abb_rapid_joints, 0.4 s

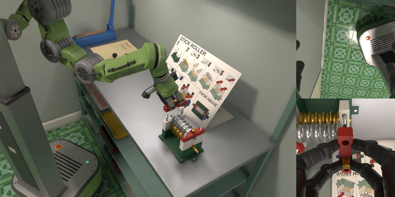R joints 92 -3 66 61 144 144 -18, 149 -677 193, 32 -19 -93, 51 86 0, 13, tips 18 -14 145, 18 15 145, -18 12 146, -18 -11 145. L joints 10 -37 92 63 74 -164 132, 418 256 162, 0 0 -100, -38 -92 0, 126, tips 18 74 147, 18 -74 147, -18 -74 147, -18 74 147. Torso joints 717. Base. Camera -535 -936 809, 68 36 -63, 48 -88 2
T_ROB_R: MoveAbsJ [91.7,-3.5,65.7,61.0,143.6,144.0,-18.4], vmax, fine, tool0;
T_ROB_R: g_MoveTo 12.8;
T_ROB_R: Set_thumb [18.3,-14.0,145.1];
T_ROB_R: Set_index [18.4,14.8,145.1];
T_ROB_R: Set_middle [-18.4,11.6,145.6];
T_ROB_R: Set_ring [-18.4,-10.6,145.4];
T_ROB_L: MoveAbsJ [10.0,-37.1,91.7,63.5,74.4,-164.1,131.8], vmax, fine, tool0;
T_ROB_L: g_MoveTo 126.1;
T_ROB_L: Set_thumb [18.4,74.0,146.6];
T_ROB_L: Set_index [18.4,-74.1,146.5];
T_ROB_L: Set_middle [-18.4,-74.1,146.5];
T_ROB_L: Set_ring [-18.4,74.1,146.5];
Set_torso [717.4];
Set_base [0.0,0.0,0.0];

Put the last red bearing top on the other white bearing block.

T_ROB_R: MoveAbsJ [91.6,-2.9,63.4,61.4,145.2,142.1,-17.1], vmax, fine, tool0;
T_ROB_R: g_MoveTo 0.0;
T_ROB_R: Set_thumb [17.9,17.1,127.0];
T_ROB_R: Set_index [18.4,-30.0,113.0];
T_ROB_R: Set_middle [-18.4,-31.5,112.5];
T_ROB_R: Set_ring [-18.4,33.7,110.6];
Set_base [-0.2,-0.1,0.0];
